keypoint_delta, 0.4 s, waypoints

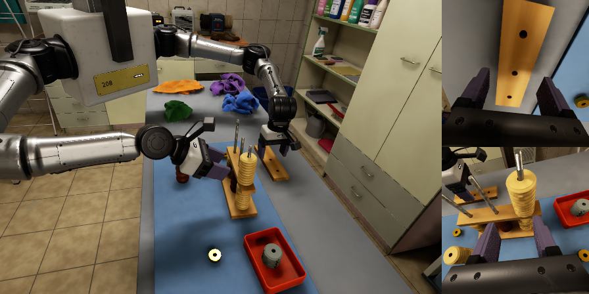R 17 385 463, 85 50 18, 21 0 -98, 51. L 209 502 685, 0 100 -1, -97 -1 -22, 74. Camera 553, 3 58 81, 100 -5 0

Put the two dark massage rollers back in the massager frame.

R401545580450501561502501557 L501500501500500499500499500
